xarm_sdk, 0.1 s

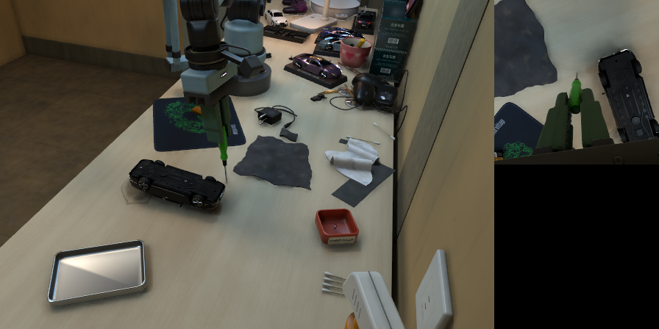R 360 -237 110, 13 8 -99, 57 -82 1, 15. Camera 901 -485 484, -70 40 -60, 47 88 4
arm.set_servo_cartesian([360.3, -237.0, 109.6, 179.7, -8.7, 34.9])
arm.set_gripper_position(139)

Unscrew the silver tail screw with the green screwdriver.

arm.set_servo_cartesian([360.3, -237.1, 112.6, 180.0, -9.1, 34.9])
arm.set_gripper_position(48)
